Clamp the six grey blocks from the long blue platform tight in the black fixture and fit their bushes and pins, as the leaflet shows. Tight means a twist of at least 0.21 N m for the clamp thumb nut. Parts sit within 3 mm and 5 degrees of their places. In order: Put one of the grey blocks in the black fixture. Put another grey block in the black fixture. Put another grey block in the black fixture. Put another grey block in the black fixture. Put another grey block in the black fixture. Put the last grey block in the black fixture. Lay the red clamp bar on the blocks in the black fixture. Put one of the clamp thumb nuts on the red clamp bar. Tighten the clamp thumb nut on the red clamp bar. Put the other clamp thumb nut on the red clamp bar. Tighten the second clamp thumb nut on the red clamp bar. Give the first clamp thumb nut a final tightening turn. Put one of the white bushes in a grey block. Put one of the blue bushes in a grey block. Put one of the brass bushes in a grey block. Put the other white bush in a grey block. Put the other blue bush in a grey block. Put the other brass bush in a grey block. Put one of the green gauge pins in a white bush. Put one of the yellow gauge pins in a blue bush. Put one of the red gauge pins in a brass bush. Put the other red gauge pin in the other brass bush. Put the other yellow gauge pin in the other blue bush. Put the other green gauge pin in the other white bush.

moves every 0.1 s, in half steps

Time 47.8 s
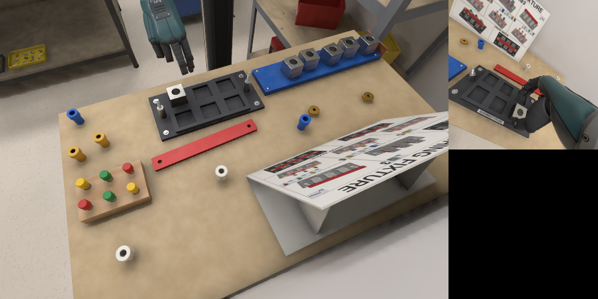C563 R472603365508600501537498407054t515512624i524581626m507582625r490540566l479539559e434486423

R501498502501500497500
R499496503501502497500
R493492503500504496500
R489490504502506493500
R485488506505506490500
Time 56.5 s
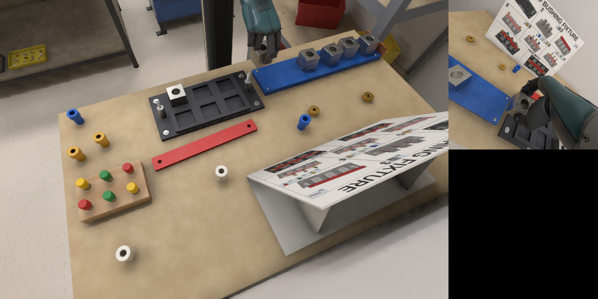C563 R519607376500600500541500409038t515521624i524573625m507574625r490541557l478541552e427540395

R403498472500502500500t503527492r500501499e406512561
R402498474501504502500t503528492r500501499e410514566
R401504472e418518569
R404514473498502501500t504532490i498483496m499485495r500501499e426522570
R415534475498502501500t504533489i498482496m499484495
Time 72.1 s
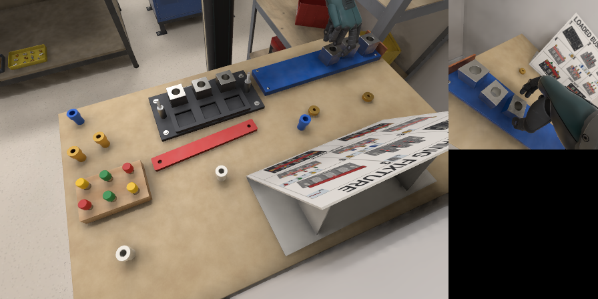C563 R577619398500600500547500412054t515512624i524581625m506581625r490540566l479539560e491549389

R501524502
R501516502
hold
hold
hold
Rt500506500i500494500m501495500
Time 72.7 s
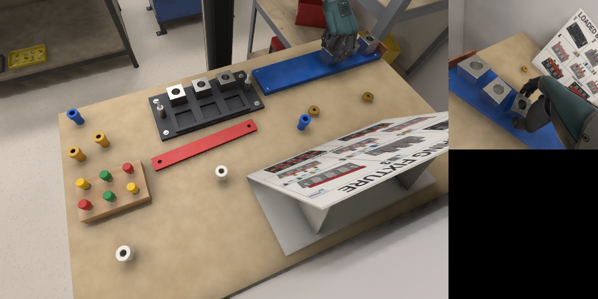C563 R578623398500600500547500412054t515512624i524581625m506581625r490540566l479539560e492551389

Rt500511500i500489500m501489500
Rt500501500i500498500m500498500
Rt501511498i500495499m500495499r500500499l500500499
Rt502526493i499489497m499489496r500500497l500500497
Rt504541485i498480495m499480493
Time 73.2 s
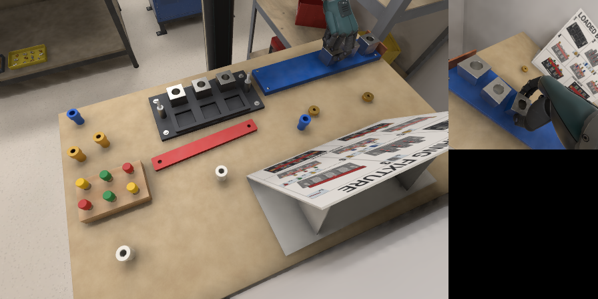C563 R577623398500600500547500412039t515520624i524575625m506575625r490540565l479539559e492551389

R499488503t504540485i498479495m499480493r500500497l501500497
R498466501i498478494m499479493r500500497l501501498
R487440494r500500497l501501498e483460496
R466422485r500500497l500500498e460448492
R442428473500502500500t504540484r500500497l500500498e435452489
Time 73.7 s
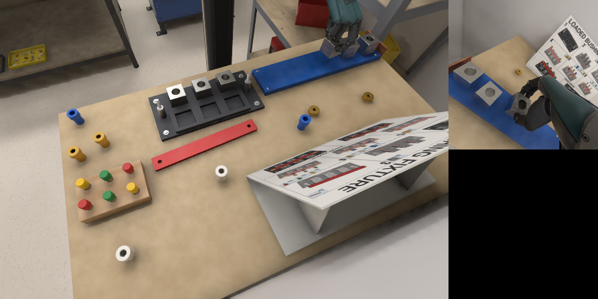C563 R574612396500600500547500412037t515521624i524574625m506574625r490540561l479540555e487544388

R421450462
R409470454501502502500t504539485i498480495m500481493r500501498l500501498
R404490452501504502500
R406496451t503537486m500482494r500501498l500501498e394494503
R406498453500502500500e392496510
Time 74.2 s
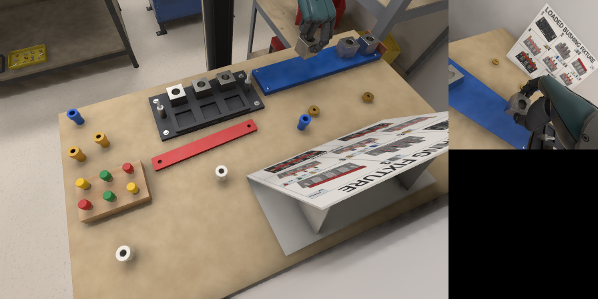C563 R553605385500600500545500411037t515521624i524574625m506574625r491540558l479541552e459539386

R406498453500502500500t503536487i498482495m499483494r499501499l500501499e391498517
R404500452500504500500t504535488i498482496
R404498452r499502499
R404498452499504503500t504534488
R406498453e408504540
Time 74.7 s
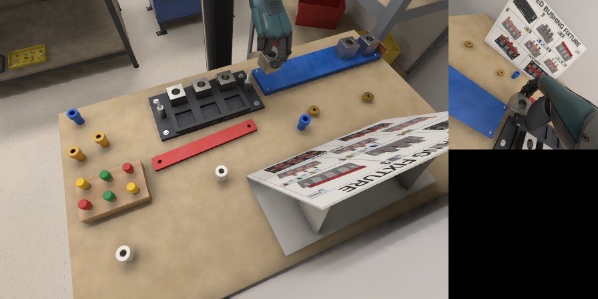C563 R526605371500600501543500410038t515521624i524574625m506574625r490542556l478542551e431541393

R406498453500504500500e417504546
R406498451500504500500t503533489i498483496m500484495e417510550
R404498452e426510553
R404498452500502500500e434510552
R406498451498504501500e442514549
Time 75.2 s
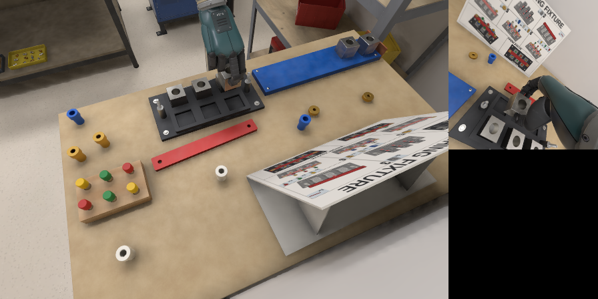C563 R498605356500600501540501408038t515521624i524574625m507574625r490542556l478542551e410543406

R406502453498504501500e448512548
R407512455e456514545
R415530458500502500500
R430554465
R454562477
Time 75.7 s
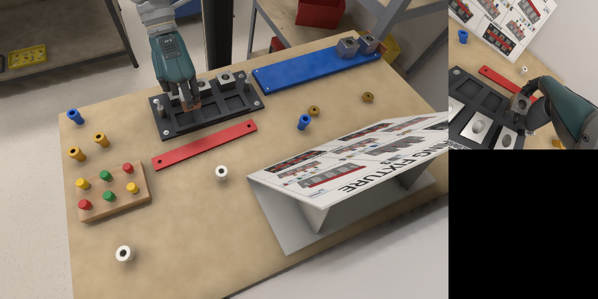C563 R474612343500600501538501408038t515521624i524574625m507574625r490542556l478542551e400547416

R479554491498502501500
R496534500
R501514504
R501500504
hold
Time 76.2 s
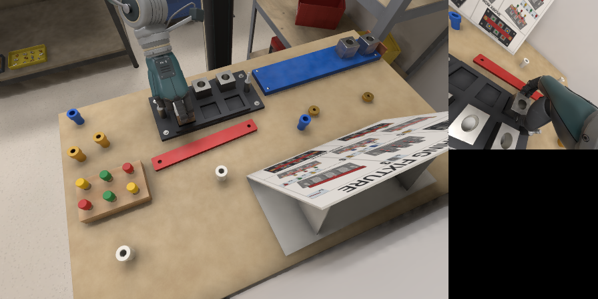C563 R471621342500600500537500407038t515521624i524574625m507574625r490542556l478542551e400549416

hold
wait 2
R501502502502502499500
R501506502506502498500
R501508502
R501506502
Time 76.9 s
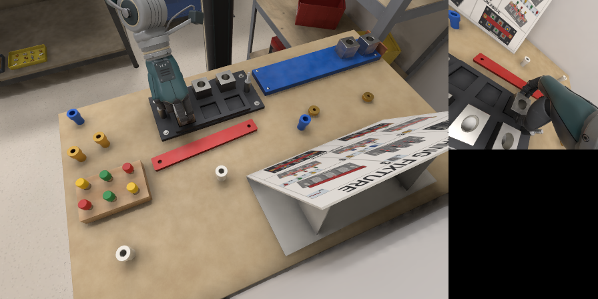C563 R471622342501600503537502407038t515521624i524574625m507574625r490542556l478542551e401549415

R501504502
R500502500
R500504500
R501504502
R501506502
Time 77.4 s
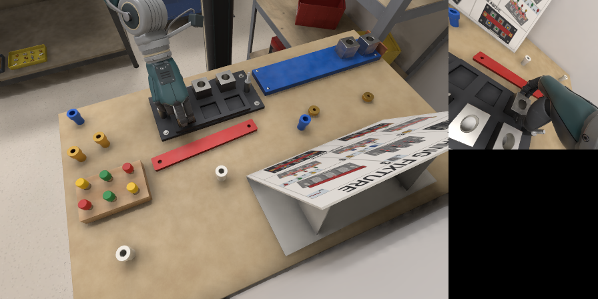C563 R471624341501600503537502407038t515521624i524574625m507574625r490542556l478542551e401549414

R501508502
R501508502
hold
hold
R501498502
hold
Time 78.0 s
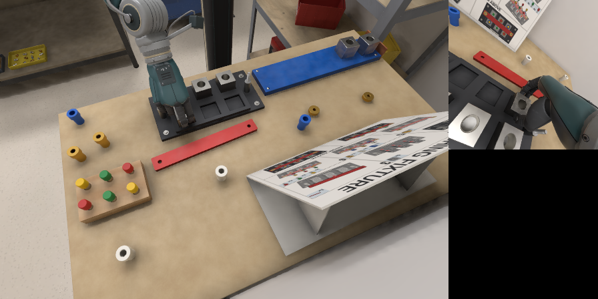C563 R471624342501600503536502407038t515521624i524574625m507574625r490542556l478542551e401550414

hold
hold
R501498504
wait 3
Rt502524494i499488498m499489497
Rt500507499i500497499m500497499
Rt500499500i500501500m500501500
Rt500499500i500502500
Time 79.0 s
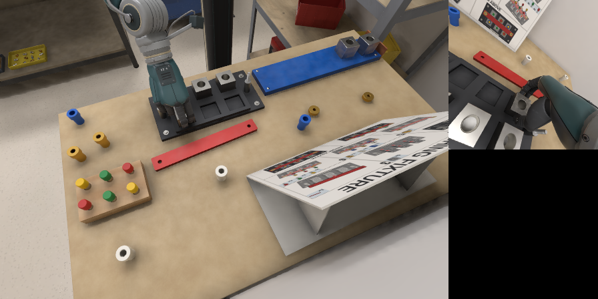C563 R471624342501600503536502407041t515519624i524575625m507575625r490542556l478542551e401550414

Rt500499500i500502500m500502500
Rt500499500i500502500m500502500
Rt500493500i500506500m500506500r500499502l500499501
Rt500492500i500506500m500507500r500499504l500498504
Rt500495500i500504500m500504500l500499503
Ri500501500r500499506l501499505
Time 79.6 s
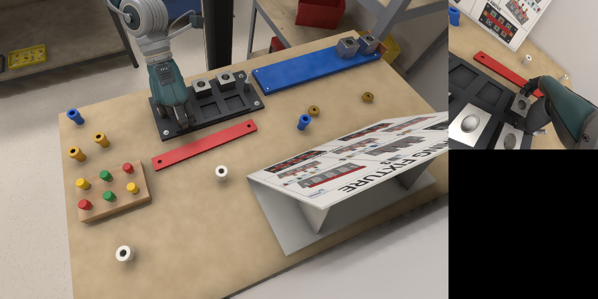C563 R471624342501600503536502407055t515512624i524582625m507582625r490541559l478540554e401550414

R501494502
R501478502r500499505l500500503
R507460506r500500502l500500502
R531444520t500501500r500500502l500500502
R558440533500502500500
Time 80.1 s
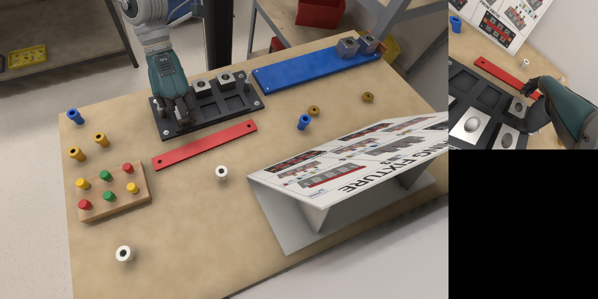C563 R472619342501600503536502407055t515512624i524582625m507582625r490540565l478540558e401548415

R581456541r500500501
R590478548l501499501
R595492551500502500500e543490457
R596498553e553484454
R596498553500502500500e560488451
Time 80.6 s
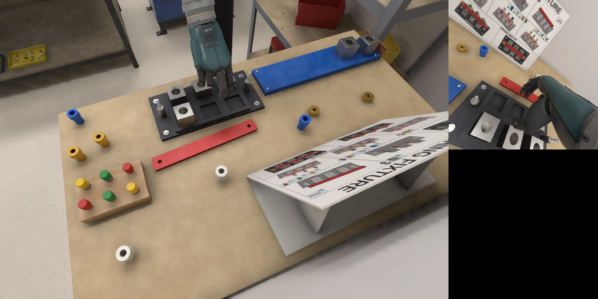C563 R497611355501600502535502406054t515512624i524582625m507582625r490540566l479539560e411545405

R594498553
R595498551500502500500
R595500551
R596500553498502501500e592494455
R594500553e596492460
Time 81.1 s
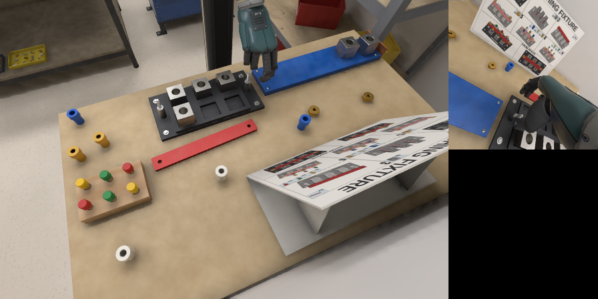C563 R522611369501600502533501406054t515512624i524582625m507582625r490540566l479539560e432544392

R594498553500502500500e601496467
R593498551500502500500
R595498551
R596498553500502500500e606502486
R594500553e612504495
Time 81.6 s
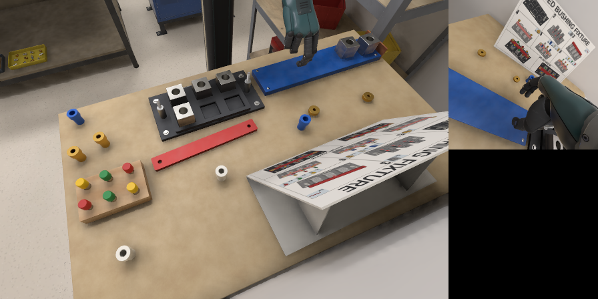C563 R548611382500600502531502405054t515512624i524582625m507582625r490540566l479539560e461544385

R593498551498502501500e606504501
R593500551498502501500e604506508
R593500551e605506517
R595498551500502500500e604506524
R593500551e602512531
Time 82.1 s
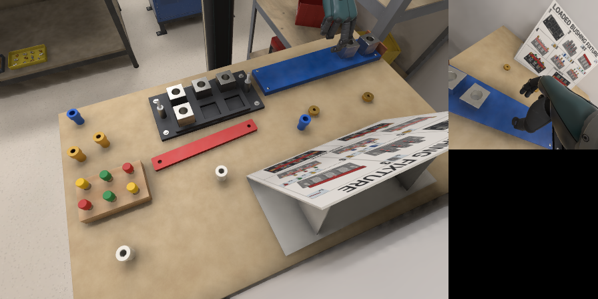C563 R573611395499600501529501404054t515512624i524582625m507582625r490540566l479539560e490545389

R591504552e596516535
R583508547498502501500e583530536
R561514534
R536518520e531544518
R514512509e509540507
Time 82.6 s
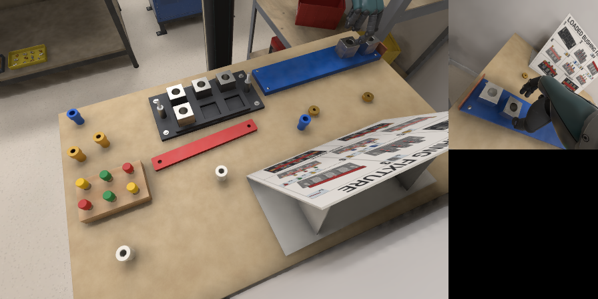C563 R591613405498600500528501404054t515512624i524582625m507582625r490540566l479539560e509553397

Re501520502
hold
hold
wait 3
R498500501
hold
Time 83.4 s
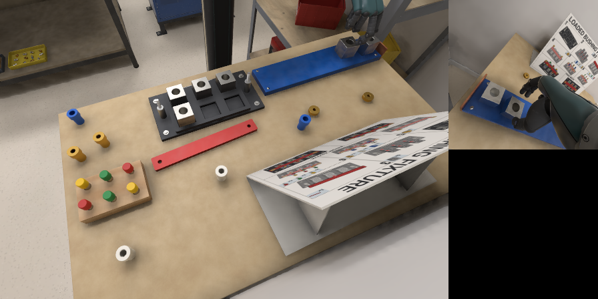C563 R592614406499600501528501404054t515512624i524582625m507582625r490540566l479539560e509555397

hold
R499500503
R499512503499498498500e495518498
R496526501e491542499
R496532501500498500500e490554502
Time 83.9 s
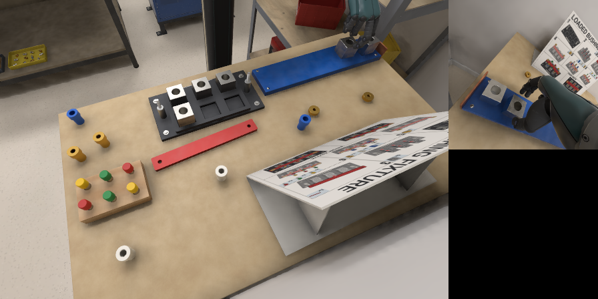C563 R592618406499600500529501404054t515512624i524582625m507582625r490540566l479539560e508560397

R498530501e493550505
R500526500e498534505
R500516500
hold
R499502503
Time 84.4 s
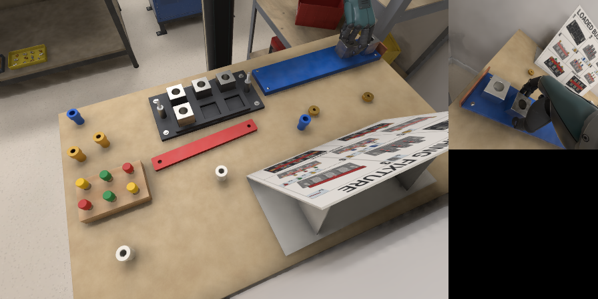C563 R592623406499600500530501404054t515512624i524582625m507582625r490540566l479539560e508567398

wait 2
Rt500506500i500494500m500495500
Rt500511500i500489500m500489500
Rt500511500i500489500m500488500
Rt501509498i499496499m500496499r500500499l500500499
Rt502523494i498491498m499492497r500500497l500500498
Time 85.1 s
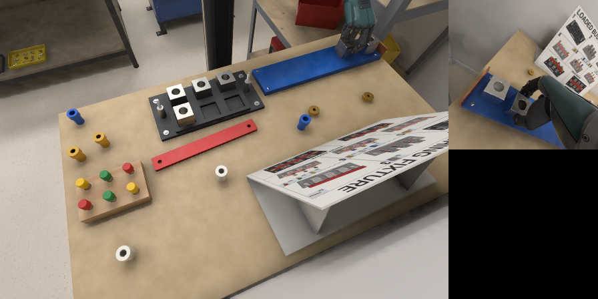C563 R592623405499600500529501404040t515518625i524574626m507574626r490540566l479539560e508567398

Rt504538487i498484496m499486494l501500497
R498486501t504539486i498481495m499483494r500500497
R498464501t504540485i498477494m499479493r500500497l501501497
R487442494
R466424485r500500497l500500498
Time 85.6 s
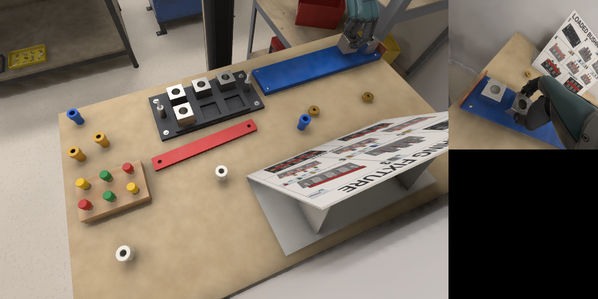C563 R591616405499600500530501404037t515521624i523574625m506574625r490540561l479540555e507564397

R441428471500498500500t504540484r500500497l500500498
R422450460t504539484i498479494m500481493l500500498e418472461
R410472452t503537486i499480495m500482494r500501497l500501498e406480464
R406488451500498500500t503536487i499481495m500483494l500501498e398488469
R406496451t503535488
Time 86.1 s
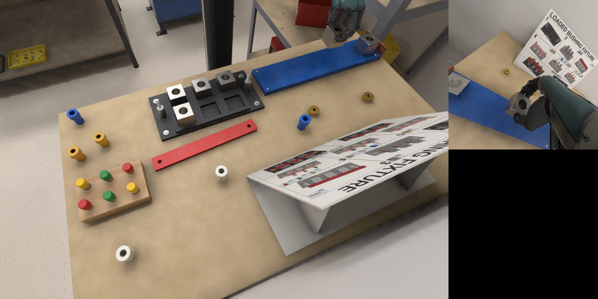C563 R570605394500600500531500405038t515521624i524574625m506574625r490541558l479540552e485558387

R406500451t503534489i498482496r500501499l500501499
R407500450501498502500t503532490i498483496m499484495l500501499
R407500450t502531490m499485495r500501499e390496500
R407498450500498500500t502530490i498484496r499501499e387492508
R406498453500498500500t502530491e388494516
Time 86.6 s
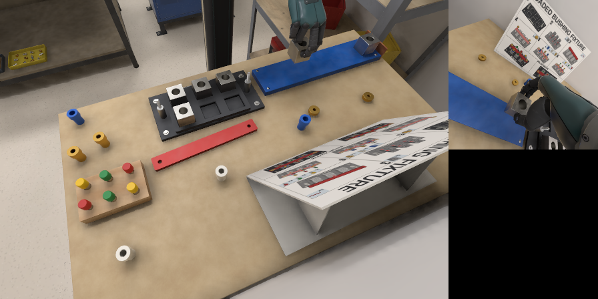C563 R547605381500600501532501405038t515521624i524574625m506574625r490542556l478541551e455557386

R406498453500498500500t503531490r499501499e391494523
R407498450500498500500t503534489i499482496m500484495e396490530
R407498450t503534488m500483494r500501500
R407498450499498503500t503535488
R406498451t503534488
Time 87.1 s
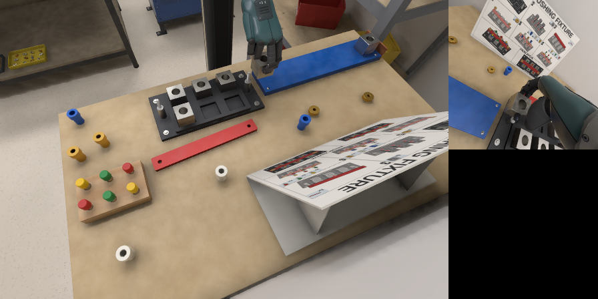C563 R519605365500600501535501406038t514521624i524573625m507574625r490543556l478542551e427556394

R406498451500498500500
R406502451t503532490i498483496m499484495
R408512452500498500500
R419530457e447500545
R435554465500498500500t504531490i498484496m499485495e462504534
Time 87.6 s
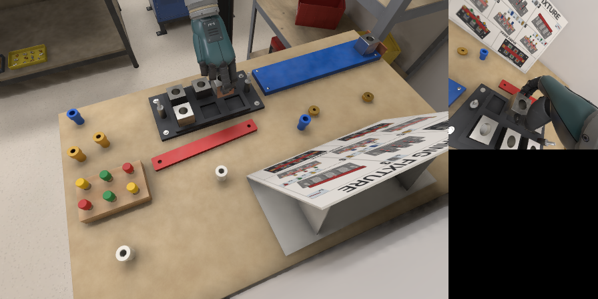C563 R496607353500600501536501407038t514521624i524573625m507574625r490543556l478542551e408555407

R454562477t504530491e478510521
R479554489i498485496e489514511
R494534500498500501500i498484496e499510503
R501514504t503531490e500502500
hold
